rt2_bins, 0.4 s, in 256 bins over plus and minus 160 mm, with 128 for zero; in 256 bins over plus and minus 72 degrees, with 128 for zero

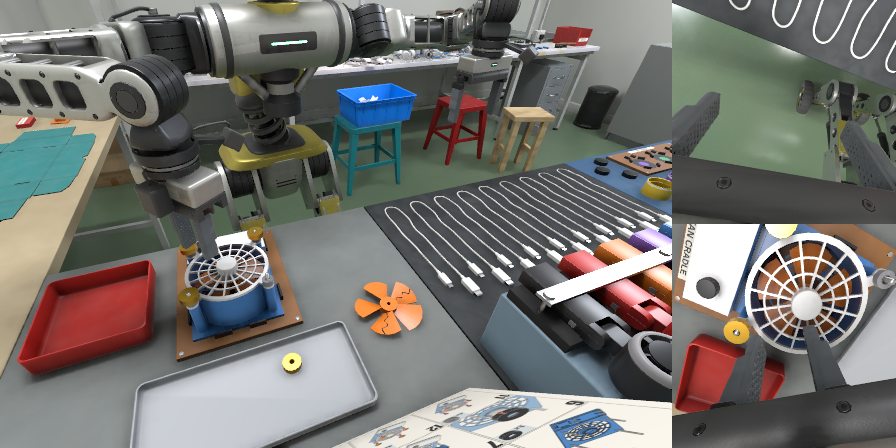R 386 -265 921, -1 0 -100, 86 52 -1, 36. L 266 381 973, 0 0 -100, 0 -100 0, 110. Base. Camera 789 -259 1223, -70 38 -60, 47 88 0

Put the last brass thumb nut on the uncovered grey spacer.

0 201 157 120 128 128 196 173 128 128 128 128 128 128 0 128 128 128
